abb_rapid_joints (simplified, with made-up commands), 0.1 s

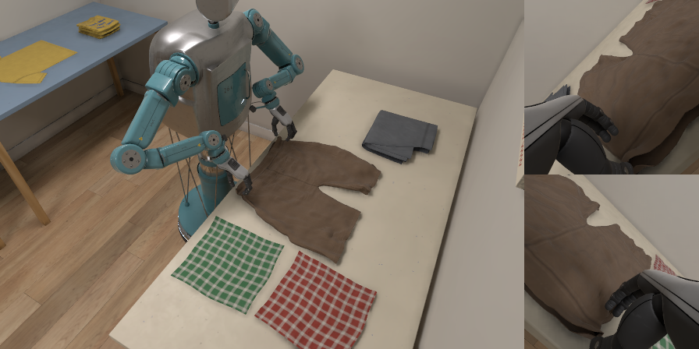R joints 4 66 -46 144 2 -72 73, 307 -249 823, -1 0 -100, 100 0 -1, 42, tips 15 18 124, 21 75 126, 4 75 125. L joints 37 35 -83 137 -3 -101 84, 308 98 825, 0 0 -100, -100 0 0, 42, tips 15 -18 124, 21 -75 125, 4 -76 125. Torso joints 309. Base. Camera 850 -1050 1852, -34 62 -71, 87 49 0
T_ROB_R: MoveAbsJ [4.1,66.3,-46.4,143.8,1.6,-72.0,73.5], v10, fine, tool0;
T_ROB_R: g_MoveTo 41.9;
T_ROB_R: Set_thumb [15.2,18.4,124.5];
T_ROB_R: Set_index [20.7,75.2,125.5];
T_ROB_R: Set_middle [3.9,75.3,124.9];
T_ROB_L: MoveAbsJ [36.8,35.1,-83.2,137.3,-3.4,-101.4,83.6], v10, fine, tool0;
T_ROB_L: g_MoveTo 41.7;
T_ROB_L: Set_thumb [15.2,-18.5,124.2];
T_ROB_L: Set_index [21.1,-74.9,125.3];
T_ROB_L: Set_middle [4.0,-75.6,125.5];
Set_torso [308.9];
Set_base [0.0,0.0,0.0];

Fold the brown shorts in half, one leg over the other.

T_ROB_R: MoveAbsJ [4.2,66.3,-46.4,143.7,1.7,-72.0,73.4], v10, fine, tool0;
T_ROB_R: g_MoveTo 42.0;
T_ROB_R: Set_thumb [15.2,18.0,124.3];
T_ROB_R: Set_index [20.6,75.4,125.7];
T_ROB_R: Set_middle [4.6,75.3,124.8];
T_ROB_L: g_MoveTo 41.6;
T_ROB_L: Set_thumb [15.0,-18.6,124.2];
T_ROB_L: Set_index [21.2,-75.4,125.1];
T_ROB_L: Set_middle [4.1,-75.0,125.1];
Set_base [-2.1,0.0,0.0];
